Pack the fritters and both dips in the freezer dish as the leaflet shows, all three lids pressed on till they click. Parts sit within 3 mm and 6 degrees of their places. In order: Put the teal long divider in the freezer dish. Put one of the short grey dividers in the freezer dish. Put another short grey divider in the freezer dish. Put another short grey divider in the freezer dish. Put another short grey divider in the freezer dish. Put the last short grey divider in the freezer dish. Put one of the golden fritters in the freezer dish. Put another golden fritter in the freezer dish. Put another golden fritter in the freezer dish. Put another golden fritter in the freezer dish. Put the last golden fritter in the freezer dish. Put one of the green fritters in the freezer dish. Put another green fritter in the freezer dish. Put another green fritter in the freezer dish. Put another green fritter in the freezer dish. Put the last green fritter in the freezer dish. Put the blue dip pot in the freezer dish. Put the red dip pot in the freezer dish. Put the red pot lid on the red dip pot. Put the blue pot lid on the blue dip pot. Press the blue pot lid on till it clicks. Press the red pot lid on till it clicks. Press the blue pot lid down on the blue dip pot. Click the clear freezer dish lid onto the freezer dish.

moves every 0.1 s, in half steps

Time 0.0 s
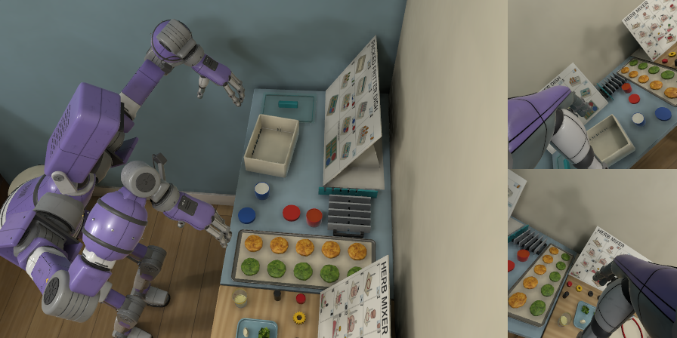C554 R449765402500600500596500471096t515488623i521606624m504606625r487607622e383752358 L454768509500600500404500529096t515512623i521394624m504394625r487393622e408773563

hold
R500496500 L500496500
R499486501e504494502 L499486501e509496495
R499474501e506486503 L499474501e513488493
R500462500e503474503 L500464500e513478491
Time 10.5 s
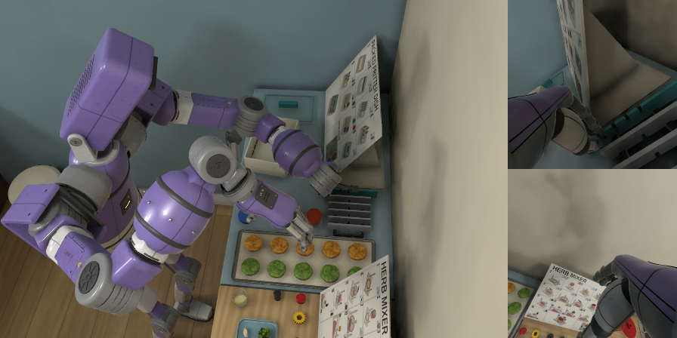C554 R494720376500600500593500464096t515488623i521606624m504606625r487607622e419709344 L532836474500600500486500401002t515463625i524447626m507445626r490460566e475778500

Lt501488496i499503498m499503498r500500497
Lt501488496i499505498m500504498
Lt501490497r500500497
Li498506498r500500497
hold
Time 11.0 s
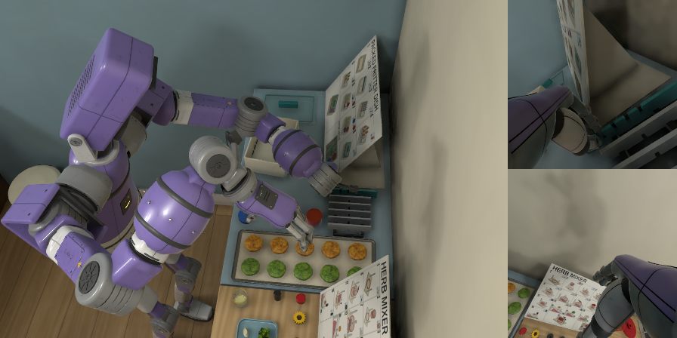C554 R494720376500600500593500464096t515488623i521606624m504606625r487607622e419709344 L532836474500600500486500401000t515461624i524446626m507445625r490460561e475778500

Lm499504498r500500497
hold
L500496500t501490497m499506498r500499497
L500480500
L499462501500502500500
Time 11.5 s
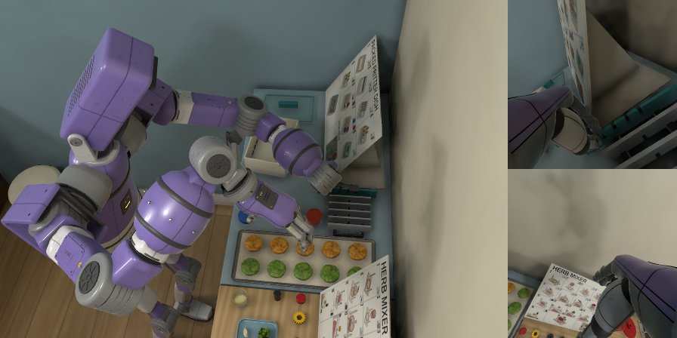C554 R494720376500600500593500464096t515488623i521606624m504606625r487607622e419709344 L532834474500600500486500401000t515461625i523448625m506445625r490459557e475777500

L495442510500510500500i500503498m500505497r500499499e504472534
L489432521499522501500e499466558
L479442539499540501500e484468589
L467458555500556500500i499504499r500499499e463468613
L459470568500566500500
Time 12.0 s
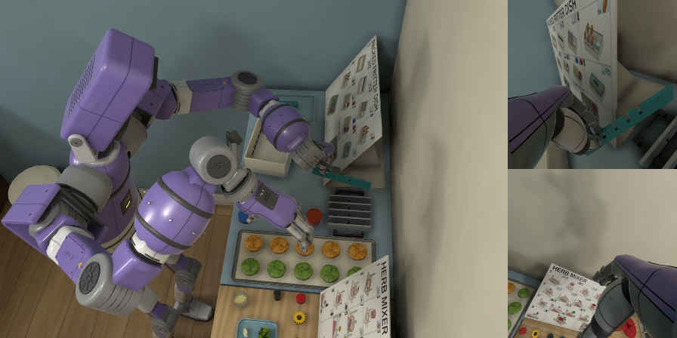C554 R494720376500600500593500464096t515488623i521606624m504606625r487607622e419709344 L527820483500600500455500411000t515461625i524446625m506446625r490457556e472770518

L458474569500566500500
L456482568499566501500
L458484566499566501500
L456486570500566500500
L455488572500566500500
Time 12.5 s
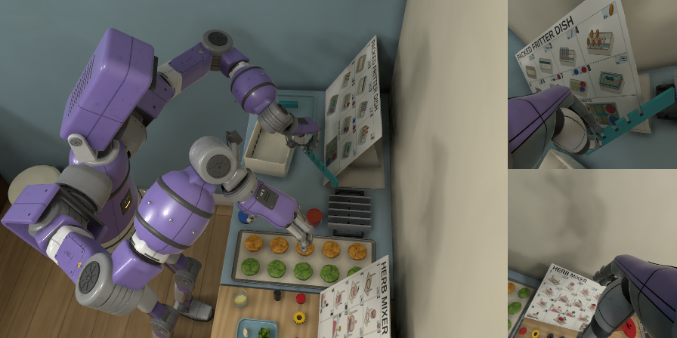C554 R494720376500600500593500464096t515488623i521606624m504606625r487607622e419709344 L515816501500600500412501452001t515461625i524445626m506446625r490457556e452756547

L456490570499566501500
L458494569499566501500
L459498571499564501500
L457500572499564501500e413424523
L463500564499558501500
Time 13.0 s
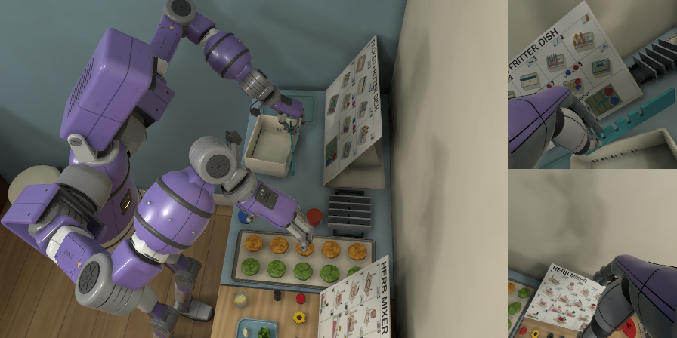C554 R494720376500600500593500464096t515488623i521606624m504606625r487607622e419709344 L504815519499600501400499508001t515461625i524445626m506446625r490457556e427734560

L467502555497552500500
L471506548497546500500
L479506542499536499500
L487506536501528499500
L486506535501526499500
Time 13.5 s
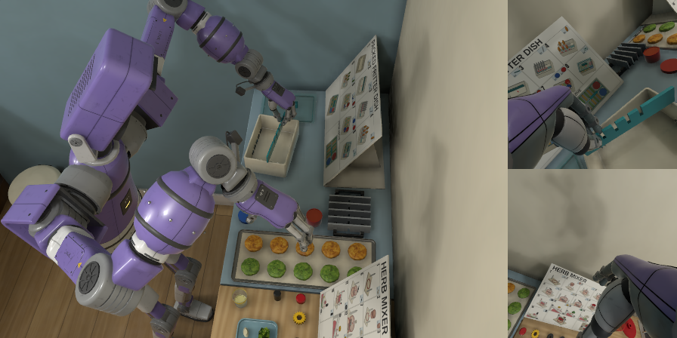C554 R494720376500600500593500464096t515488623i521606624m504606625r487607622e419709344 L498816530500600501409500542001t515461625i524445626m506446625r490457556e422722558

L485508528500524500500
L490506512499516501500
L497502503499508501500
hold
hold
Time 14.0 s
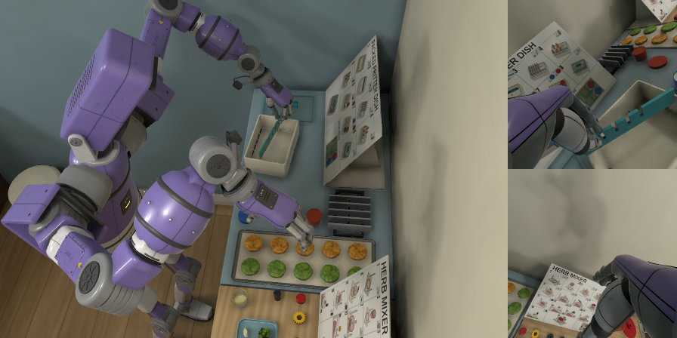C554 R494720376500600500593500464096t515488623i521606624m504606625r487607622e419709344 L496817532500600500414500550001t515461625i524445626m506446625r490457556e417727561

L500510503488504505500
L501520504479508506500
L503534503480506505500
L499544501491498502500
L493544501499488501500
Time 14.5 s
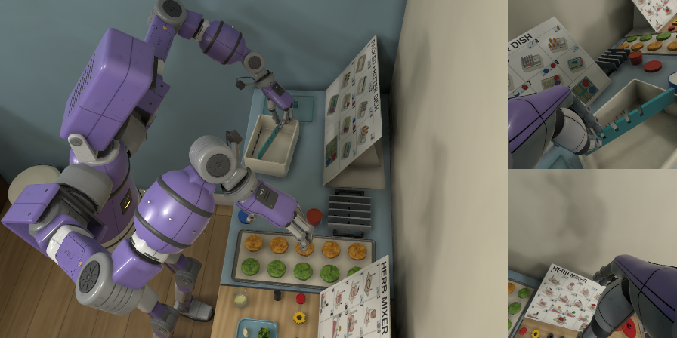C554 R494720376500600500593500464096t515488623i521606624m504606625r487607622e419709344 L496824533496599488414503552001t515461625i524445626m506446625r490457556e418735562

L490538504501478499500
L486530508501470499500
L483524508500468500500
L488516505500476500500
L497510500
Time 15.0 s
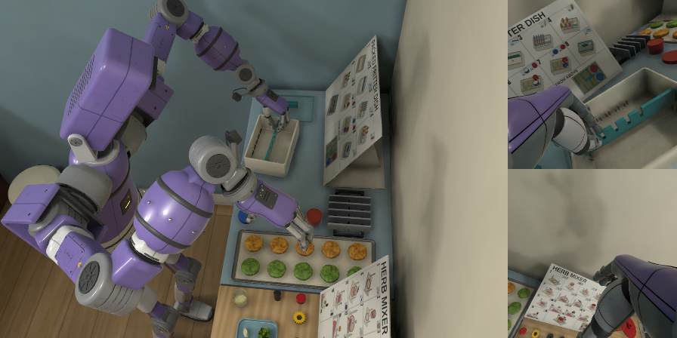C554 R494720376500600500593500464096t515488623i521606624m504606625r487607622e419709344 L493831534499599488405503531001t515461625i524445626m506446625r490457556e420732561

L500508500t500489496i498506498m500504499
L501508501
L500514500
L500522497
L500520497
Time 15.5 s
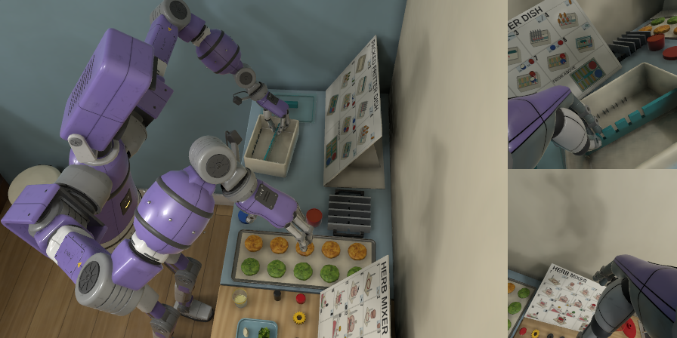C554 R494720376500600500593500464096t515488623i521606624m504606625r487607622e419709344 L493834534499599488405503531001t515461624i524445626m507445626r490457556e421735561

L499514499t501492497i499504498m499504498
L497508497t500497499i500501499m500501499
Lt500501500i500499500m500499500
Lt500501500i500499500m500498500
Lt500502500i500498500m500498500
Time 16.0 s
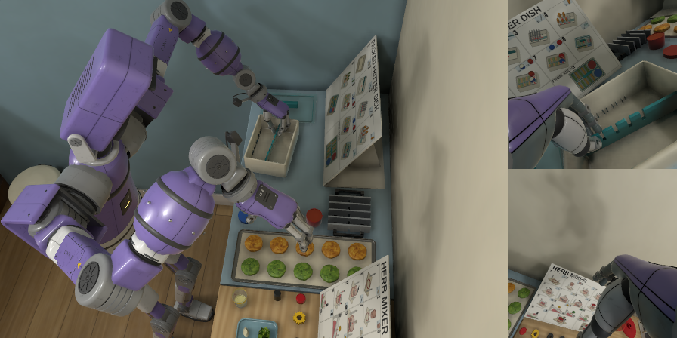C554 R494720376500600500593500464096t515488623i521606624m504606625r487607622e419709344 L493835533500599489405504531004t514463625i524444626m507443625r490457555e422735561

Lt500502500i500497500m500497500
Lt500504500i500495500m500496500r500501502
Li500497500r500502507
Lt501502500m500499500
Lr500501507
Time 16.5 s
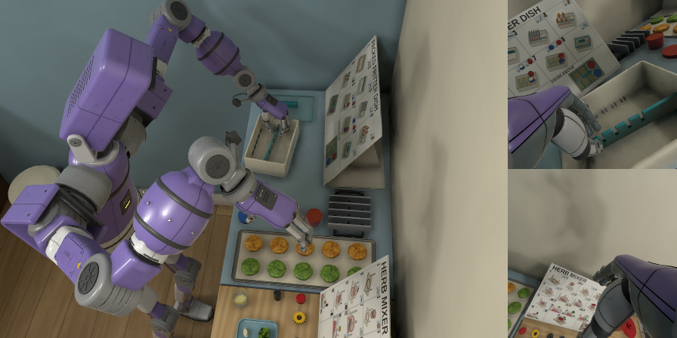C554 R493720376500600500593500464096t515488623i521606624m504606625r487607622e419709344 L493835533500599489405504532012t515467625i524440626m507440625r490460560e422735561

Lr500500509
Lr500499508
Lr500499507
Lr500498505
hold
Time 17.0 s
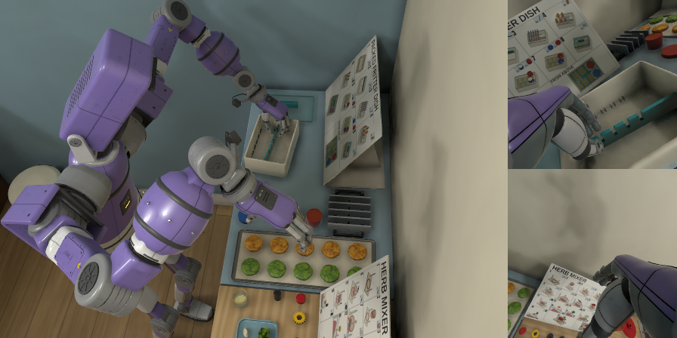C554 R493720376500600500593500464096t515488623i521606624m504606625r487607622e419709344 L493835533500599489405503532012t515467625i524440626m507440625r490460570e422735561

Lr500498502
hold
Lr500498501
Lr500499501
hold
L500502497501500501500r500499500
L495500488504500502500
L494498479504500502500r501500498
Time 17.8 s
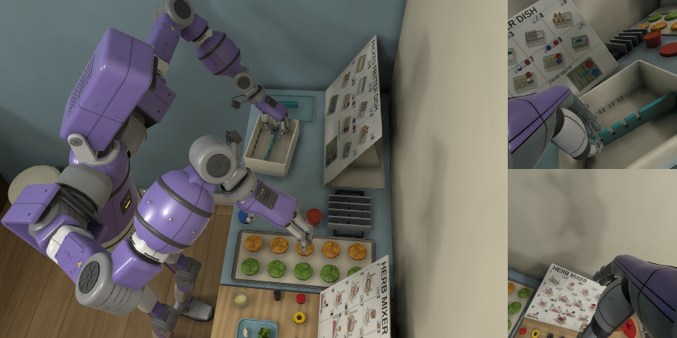C554 R494720376500600500593500464096t515488623i521606624m504606625r487607622e419709344 L492836532500600491405503532012t515467625i524440626m507440625r490458570e424733560

L493494474506500500500r501501497
L490494471506500500500r500501497
L488496470507502499500
L488498470507502499500
L488500473508500500500e542474475
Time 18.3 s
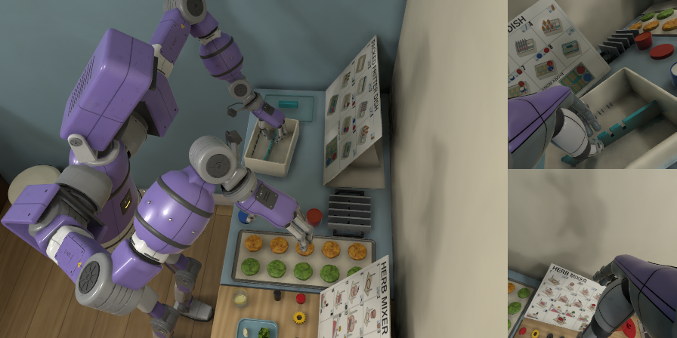C554 R494720376500600500593500464096t515488623i521606624m504606625r487607622e419709344 L490834525501600497406501533012t515467625i524440626m507440625r490459566e435723555

L492508480506500500500e535488482
L495514488e520504492
Le501510501
hold
hold
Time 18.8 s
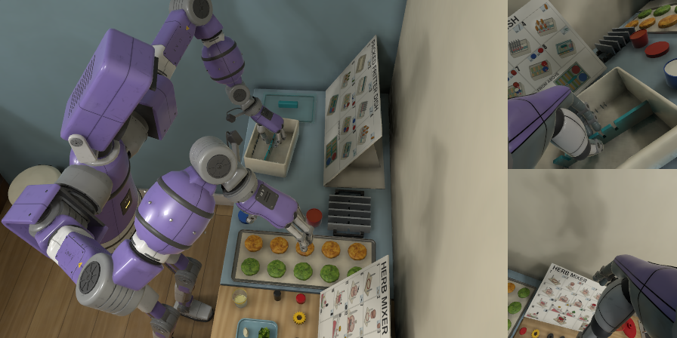C554 R494720376500600500593500464096t515488623i521606624m504606625r487607622e419709344 L489836523500600499405501533012t515467625i524440626m507440625r490459566e439723553

hold
Lt500499500i500501500m500501500
Lt500495500i500506500m500505500
Lm500505500
Lt500495500i500506500m500506500
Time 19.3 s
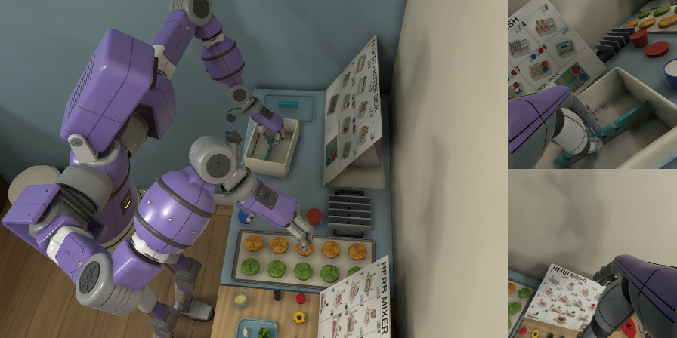C554 R494720376500600500593500464096t515488623i521606624m504606625r487607622e419709344 L489836523500600499406501533003t515463625i524445626m507444626r490459566e439722553

Lt500495500i500506500m500506500
Lt500496499i499502499m499501499
Lt501491497i499503498m499502498r500500497
Lt501489495i498504497m499503497
Lr500500497
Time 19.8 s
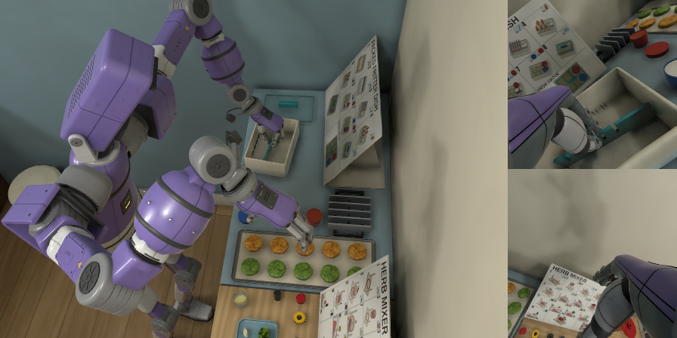C554 R494720376500600500593500464096t515488623i521606624m504606625r487607622e419709344 L489836523500600499406501533001t515462625i524447627m506446625r490459564e439722553

L500496500m500504498r500500497
L500486500t501491497m500506497
L500480500r500500497
L500480500
L501486499i500504499m499506498r500499497
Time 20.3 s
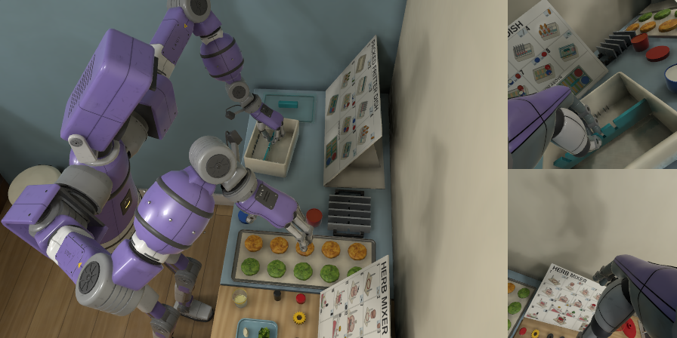C554 R494720376500600500593500464096t515488623i521606624m504606625r487607622e419709344 L489832523501600499406501533000t515461624i523446625m506446625r490459559e438719552

L504492499501498501500
L504498499501496501500
L503500500501494501500m500504498r500499498
L504500499
L504500499500496500500
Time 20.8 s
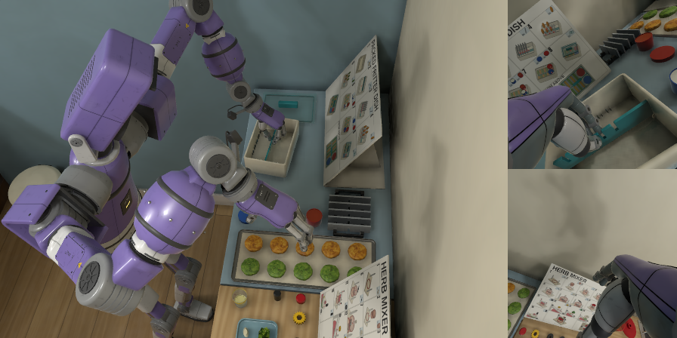C554 R494720376500600500593500464096t515488623i521606624m504606625r487607622e419709344 L490832522500600500404500530001t515462624i524446626m506446625r490458556e440718550

hold
L500500500500498500500
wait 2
Li498506498r500499500
L500498500499500496500
L500498500498502491500
